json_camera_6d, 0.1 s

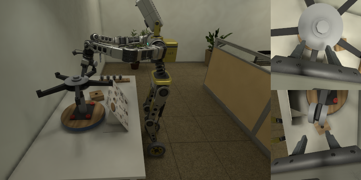R -352 -262 1335, 4 98 18, -98 7 -16, 56. L -365 -120 1043, -35 82 46, -5 -50 87, 62. Base. Camera 839, 1 -86 -51
{"right": {"position": [-0.352, -0.262, 1.335], "rotation": [0.169, 0.166, -0.972, -0.985, 0.072, -0.159], "gripper": 0.056}, "left": {"position": [-0.365, -0.120, 1.043], "rotation": [-0.937, -0.279, -0.210, -0.046, -0.499, 0.865], "gripper": 0.062}, "base": [0.000, 0.000, 0.000]}

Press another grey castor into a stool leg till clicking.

{"right": {"position": [-0.348, -0.264, 1.378], "rotation": [0.421, 0.165, -0.892, -0.899, 0.210, -0.385], "gripper": 0.056}, "left": {"position": [-0.365, -0.120, 1.043], "rotation": [-0.937, -0.279, -0.211, -0.046, -0.499, 0.865], "gripper": 0.062}, "base": [0.000, 0.000, 0.000]}
